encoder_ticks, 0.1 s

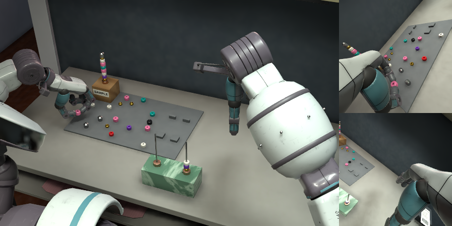R joints 97 78 -22 125 -99 97 -140, 590 -403 306, 0 0 -100, 100 0 0, 119, tips 21 -14 152, 30 130 154, 6 130 155. L joints 101 49 -60 106 69 -67 12, 786 149 45, 1 -1 -100, -77 64 -2, 3, tips 24 -41 133, 27 -75 135, 9 -55 81. Torso joints 271. Base. Camera -406 -519 1071, 76 22 -61, 26 -96 -3
3149,2933,1792,3475,926,3157,450,119,21,-14,152,30,130,154,6,130,155,3193,2610,1368,3260,2834,1289,2184,3,24,-41,133,27,-75,135,9,-55,81,271,0,0,2048

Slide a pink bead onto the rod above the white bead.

3148,2934,1792,3474,927,3155,450,119,21,-14,152,30,130,154,6,130,155,3221,2580,1360,3295,2815,1251,2250,1,24,-44,132,28,-72,134,9,-55,81,271,0,0,2048
